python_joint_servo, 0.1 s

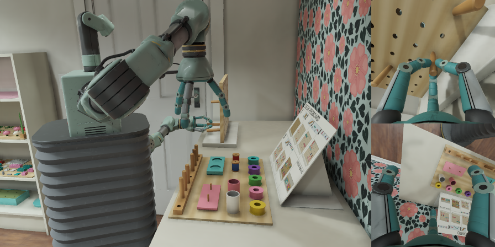R joints 144 77 -107 118 -127 155 104, 304 -410 351, 0 0 -100, 57 82 0, 142, tips 0 -82 147, 71 41 147, -71 41 147. L joints 23 7 50 84 101 -92 8, 593 397 85, 91 -42 0, -35 -76 -55, 11, tips 0 13 145, 11 -6 145, -12 -7 145. Torso joints 398. Base. Camera 119 -1125 530, 20 94 -26, 97 -22 -5
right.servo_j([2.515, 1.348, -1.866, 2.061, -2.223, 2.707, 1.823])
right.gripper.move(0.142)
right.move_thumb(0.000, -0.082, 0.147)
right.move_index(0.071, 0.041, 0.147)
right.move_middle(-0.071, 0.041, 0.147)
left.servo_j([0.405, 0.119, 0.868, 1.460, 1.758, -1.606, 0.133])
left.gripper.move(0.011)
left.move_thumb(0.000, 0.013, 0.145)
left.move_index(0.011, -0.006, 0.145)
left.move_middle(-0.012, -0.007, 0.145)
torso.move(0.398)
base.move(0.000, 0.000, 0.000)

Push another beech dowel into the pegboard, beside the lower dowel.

left.servo_j([0.421, 0.109, 0.858, 1.457, 1.720, -1.586, 0.128])
left.gripper.move(0.000)
left.move_thumb(0.000, 0.005, 0.141)
left.move_index(0.001, 0.001, 0.140)
left.move_middle(-0.001, 0.000, 0.139)
